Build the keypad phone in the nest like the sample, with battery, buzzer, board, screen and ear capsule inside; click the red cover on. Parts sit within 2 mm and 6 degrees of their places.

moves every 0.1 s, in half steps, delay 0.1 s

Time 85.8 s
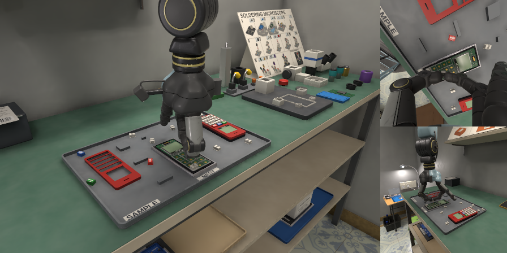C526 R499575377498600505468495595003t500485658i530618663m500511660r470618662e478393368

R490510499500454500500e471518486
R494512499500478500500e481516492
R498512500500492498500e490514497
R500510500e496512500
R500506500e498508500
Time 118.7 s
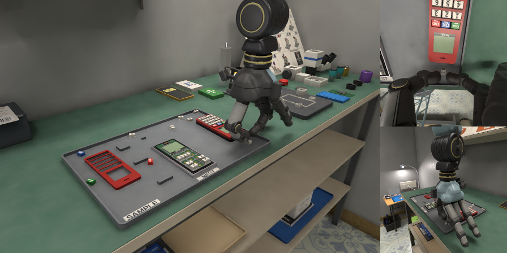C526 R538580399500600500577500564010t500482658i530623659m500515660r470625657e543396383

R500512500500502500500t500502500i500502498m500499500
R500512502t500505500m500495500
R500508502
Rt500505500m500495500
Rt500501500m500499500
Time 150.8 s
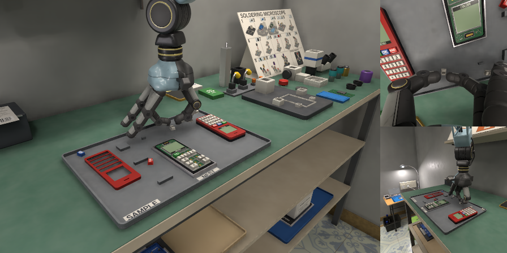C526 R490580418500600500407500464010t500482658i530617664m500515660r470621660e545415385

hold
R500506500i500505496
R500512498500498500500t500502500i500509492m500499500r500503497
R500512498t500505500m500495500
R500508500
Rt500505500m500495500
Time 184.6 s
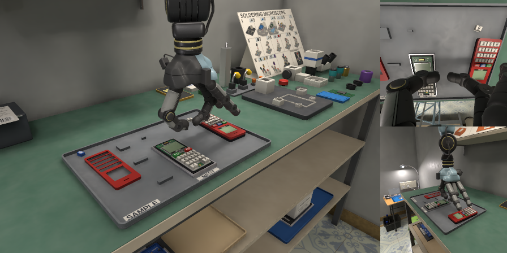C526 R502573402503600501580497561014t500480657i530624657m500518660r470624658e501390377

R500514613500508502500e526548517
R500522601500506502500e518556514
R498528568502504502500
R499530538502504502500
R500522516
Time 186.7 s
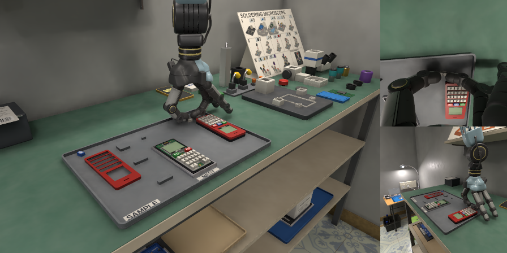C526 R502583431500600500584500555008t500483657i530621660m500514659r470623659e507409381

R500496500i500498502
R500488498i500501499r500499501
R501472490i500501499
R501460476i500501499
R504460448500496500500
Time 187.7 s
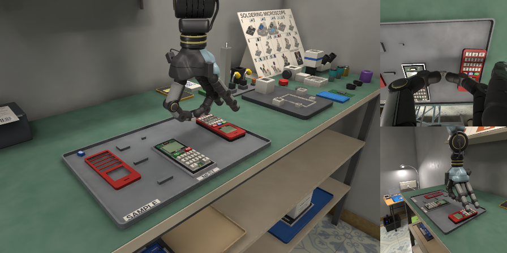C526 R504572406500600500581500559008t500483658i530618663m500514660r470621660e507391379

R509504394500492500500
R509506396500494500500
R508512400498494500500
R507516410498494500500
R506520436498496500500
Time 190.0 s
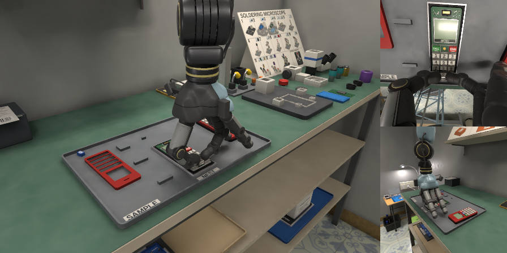C526 R507580372500600500576500565008t500483658i530617664m500514660r470621660e507395380

Rt500498500i500504497m500503500r500502499
Ri500505496r500503498
Ri500505496r500503497
Ri500503497
Rr500502498
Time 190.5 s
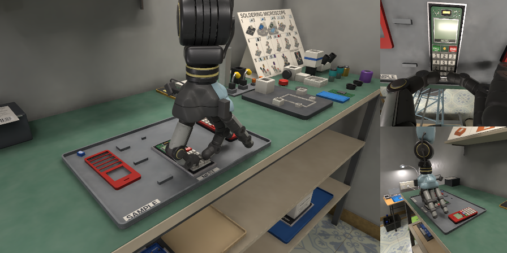C526 R507580372500600500576500565013t500481658i530622660m500517660r470622659e507395380

Rt500502500m500499500
R500494500t500501500i500502498r500499501
R498488500i500502498r500497503
R490480503500498500500i500504496r500501500
R473474505i500503497m500499500r500499501
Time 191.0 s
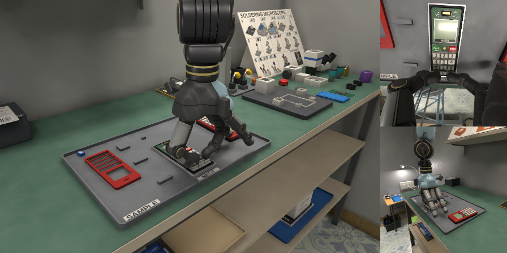C526 R507578372500600500576500565011t500482658i530620661m500516660r470623658e507394380

R440472511500496500500t500501500i500502498
R407476517500492500500i500505496r500501499
R386482522500490500500i500504496m500499500r500502498
R380490524500490500500i500505496r500504496
R380496524500490500500i500505496
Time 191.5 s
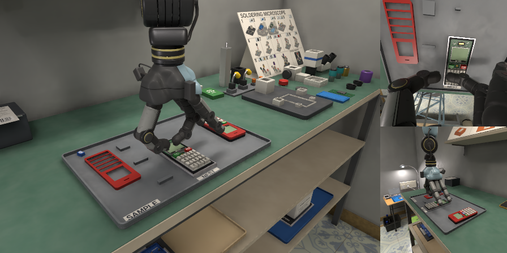C526 R488572375500600500572500569010t500482658i530620661m500516660r470622660e491387373

R380498524500490500500r500504496
R379504521500490500500r500505496
R381510522500490500500
R386516522502490500500r500503497e428534459
R397522522502490500500e440540464
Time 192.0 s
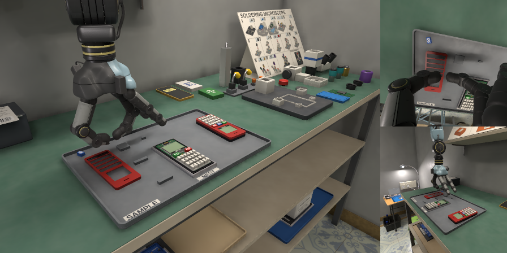C526 R456573382500600499565501576009t500482658i530625657m500515660r470624657e466390360

R428530513e460544479
R461532507
R486524502
R498512502
hold
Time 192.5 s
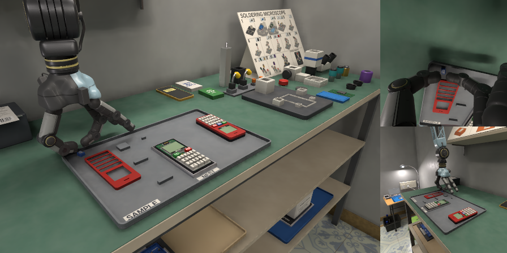C526 R439580385501600499562500578009t500482658i530625657m500515660r470625657e456400355

R502500500500498500500
hold
hold
hold
R500506498
R500512498t500502500m500499500
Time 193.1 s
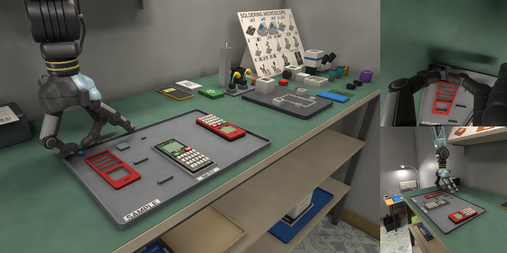C526 R439580385501600500561500579009t500482658i530625657m500515660r470625657e456401355

R500512500t500505500m500496500
R500508500
Rt500505500m500496500
R500502500t500504500m500496500
Rt500499499i500498502m500499499r500498502
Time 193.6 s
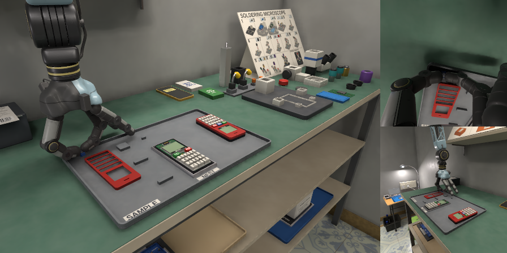C526 R439583385501600500561500579003t500486658i530625657m500512660r470625657e456403355

Rt500499499i500496503r500496504
Rr500495504
Rt500501499i500497502m500498499
R500494500i500497502r500498501
R502488500500498500500r500498501
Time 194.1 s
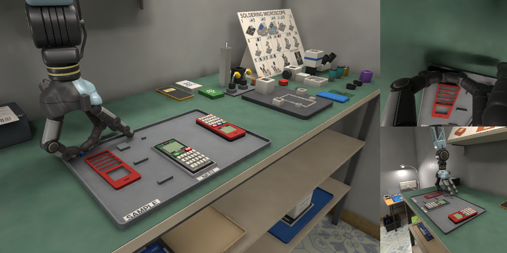C526 R439583385501600500561500579003t500485658i530621660m500512659r470620661e456403355

R510474499500492500500i500498502
R523462497500484500500
R551458498500466500500r500500501
R581466496500448500500
R597476498500438500500
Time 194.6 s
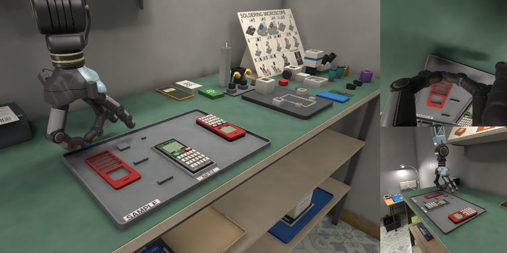C526 R444576385501600500549500587003t500485658i530618662m500512660r470618662e460395357

R601486496498434500500r500501499
R601494494498432500500
R603498496500430500500
R603502496498432500500
R603508495498434500500
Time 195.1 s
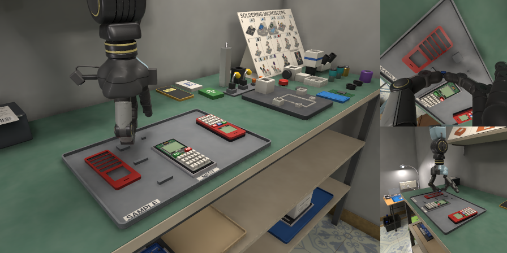C526 R472572384500600500488500599003t500485658i530618662m500512660r470617663e480388368

R599512496498436500500
R589516495500442498500
R561518495500460498500
R532520498500476500500
R514518502
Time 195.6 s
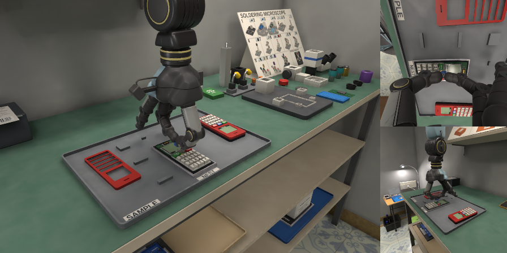C526 R496575382500600500438500579003t500485658i530618662m500512660r470617664e495390375

R506512501
R498506500
R498504500
hold
R500500500
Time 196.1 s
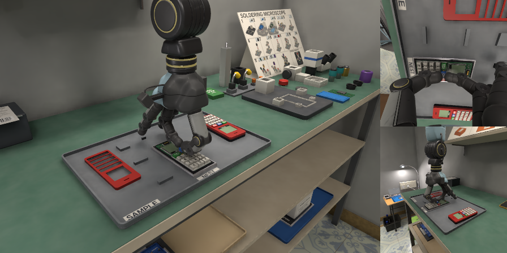C526 R497578383500600500435500576003t500485658i530618662m500512660r470617664e497393376

hold
hold
hold
hold
R498504498
R496506498
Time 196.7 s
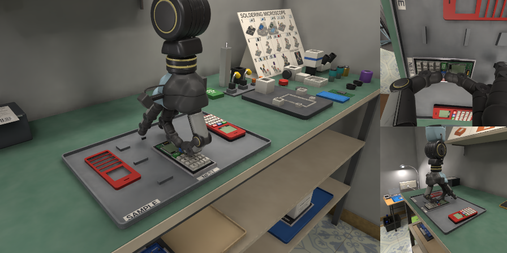C526 R497578383500600500435500576003t500485658i530618662m500512660r470617664e496394376

R496506500
R500504500m500499500r500503498
Rt500501500r500501499
Rt500499500m500501500r500499500
Rr500499501
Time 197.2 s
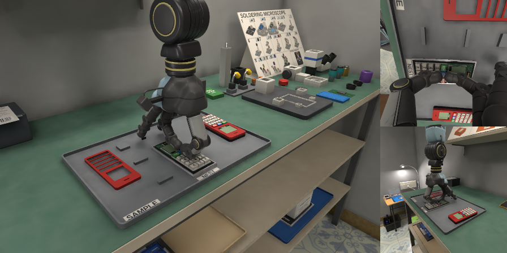C526 R497580382500600500435500576003t500486658i530618662m500512660r470618663e496395376

Rt500498500m500502500r500498502
Rt500498500i500503498m500502500r500503498
Ri500504496m500502500r500505496
Ri500505496r500506494
Rr500505495
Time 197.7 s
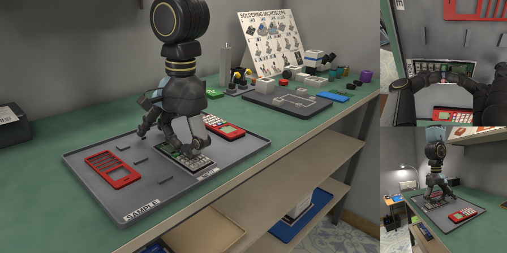C526 R497580382500600500435500576007t500484658i530622660m500514660r470619662e496395376

Ri500505496r500504496
Rt500498500i500503497m500502500r500503497
R500492500t500495500m500505500r500503497
R498480500500498500500t500491500i500502498m500508500
R498460500500496500500t500489500i500504497m500511500r500506494
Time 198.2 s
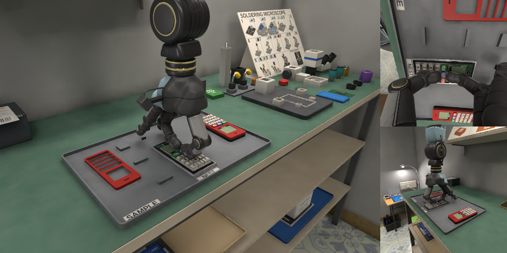C526 R497579382500600500435500576011t500482658i530622659m500516660r470618662e496394376

R494446497500490500500t500488501m500512500
R488446497500480500500t500488501i500502498m500512500
R483456494500470500500t500489502m500511502
R479470493500464500500t500492502
R479482491500460500500m500504502
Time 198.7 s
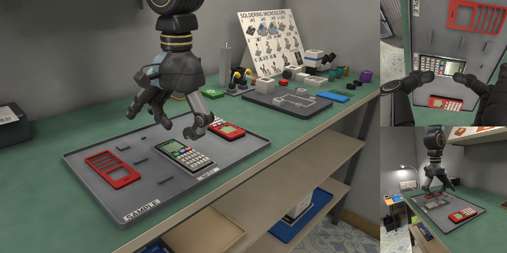C526 R494567382500600500424500565042t500467659i530625657m500532660r470619662e496382373

R479492493500458498500
R479498491498460498500
R477502491498460500500
R479502493500460500500
R479502493500462500500
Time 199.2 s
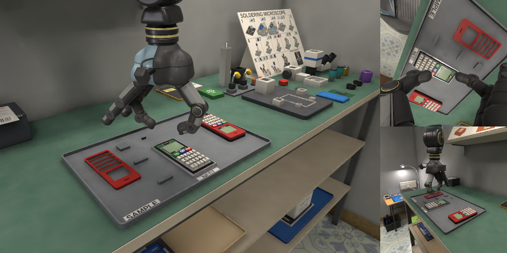C526 R488565379500600499405501532051t500462660i530625657m500536662r470619662e491380371

R479500493500466500500
R489498495500476500500
R494498497500488500500
R496502500500496500500
R498508500
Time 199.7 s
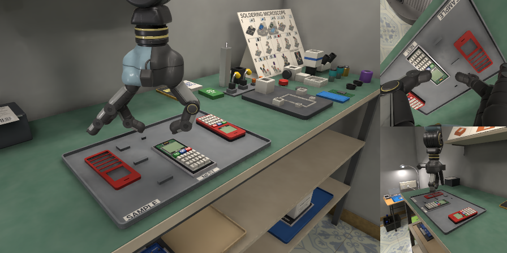C526 R484565378501600500400501506051t500462660i530625657m500536662r470619662e487380369

R500508500
R502504500
hold
hold
hold
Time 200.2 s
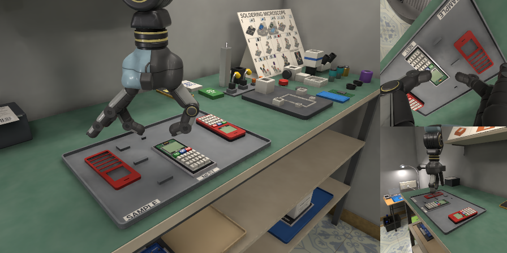C526 R484566378501600500400501505051t500462660i530625657m500536662r470619662e487381369

hold
hold
R502502500500490500500m500501501
R508502499500478500500
R518500500500454502500
R526500501500432502500t500499500
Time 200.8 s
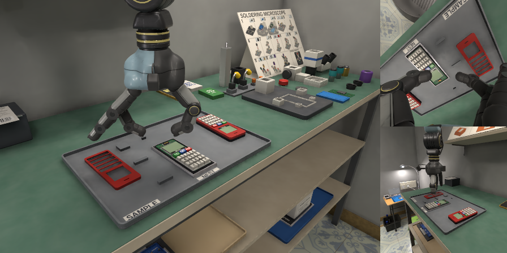C526 R485566378501600500400500493052t500462661i530625657m500537663r470619662e487382369

R532508502500422502500e490510499
R530520502500424502500
R520540500500446502500
R512552501500470500500
R506540501500488498500
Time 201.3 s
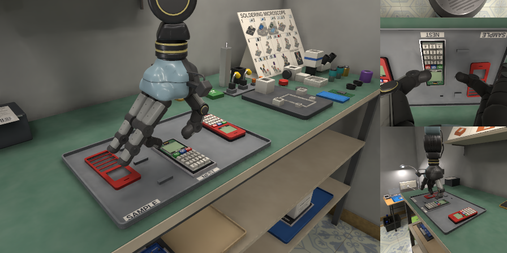C526 R492573378498600498422498437053t500461661i530625657m500537663r470619662e483387369

R502520502
R500508500
hold
hold
R500500500
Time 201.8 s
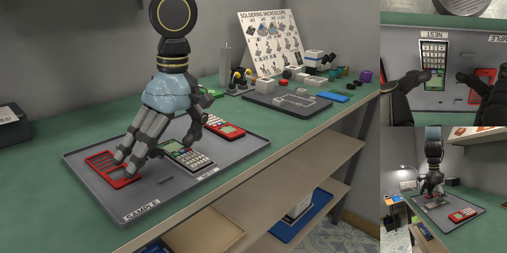C526 R493577379499600499424499435053t500461661i530625657m500537663r470619662e479393369

hold
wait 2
R500504500t500500502m500501502
R500508500
R500508500t500499501m500500501
R500506500
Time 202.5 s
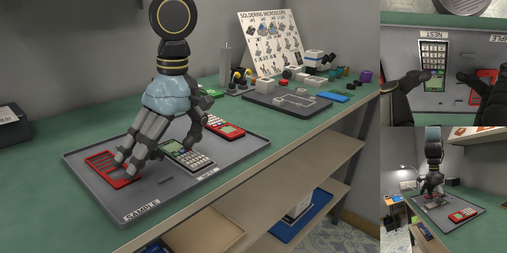C526 R493578379500600499424499435054t500461662i530625657m500538665r470619662e478394369

R500502498
R498502498
R496502498
R497500496
Rt500499501
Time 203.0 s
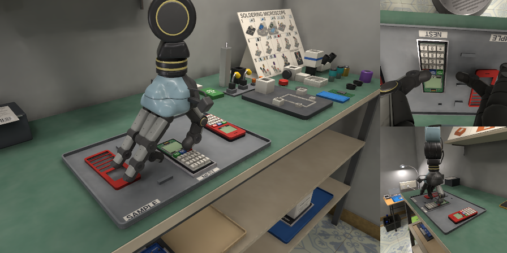C526 R492579378500600499424499435054t500461662i530625657m500538665r470619662e477395368

hold
R500496500t500500501
R498492500t500501499m500498497
R492486499t500502499m500498500r500505495
R480482496i500497503r500504496
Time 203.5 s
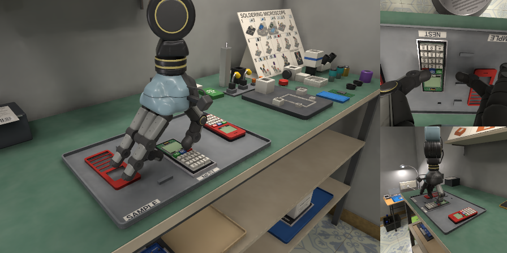C526 R492577378500600499424499435053t500460662i530625657m500536663r470619662e477394368

R455484488500498500500t500503496i500500499m500498497r500506495
R430488481500496500500t500501500i500498501m500499499r500505496
R414494477t500500501r500504497
R412500479502498498500t500500499i500503497m500500498r500503497
R414506479502496498500t500499500i500505495m500499499
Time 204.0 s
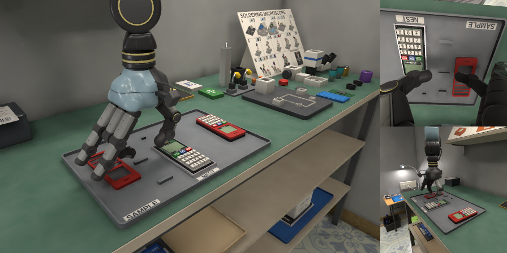C526 R476574374500600499425499434050t500462661i530618663m500535662r470622659e474390365

R420512480t500500499i500505496r500501499
R445516485500498500500t500501498i500506495m500500499r500503497
R472520495t500501499i500505496m500500499r500504496
R488518497i500503497m500501500
R496512500t500499501m500501501r500505496
